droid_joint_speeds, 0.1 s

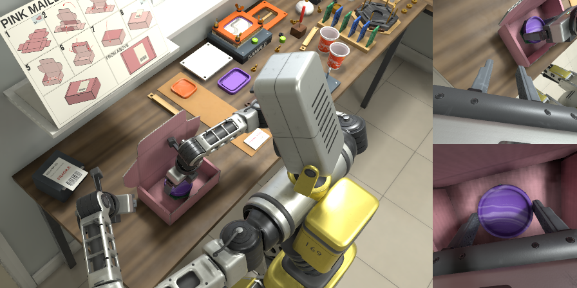R joints 63 5 -82 92 51 -93 83, 404 62 43, 21 2 -98, 2 -100 -1, 91. L joints 74 84 -74 114 111 -66 -17, 397 280 180, 17 -52 -84, -71 -66 26, 40. Torso joints 368. Base. Camera -137 621 1303, 35 -48 -80, -74 -67 8

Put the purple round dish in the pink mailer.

[-0.03, 0.02, -0.02, -0.01, -0.03, 0.04, -0.01, 0.02, 0.00, 0.00, 0.00, 0.00, 0.00, 0.00, 0.01, 0.64, 0.000, 0.000, 0.000, 0.00]
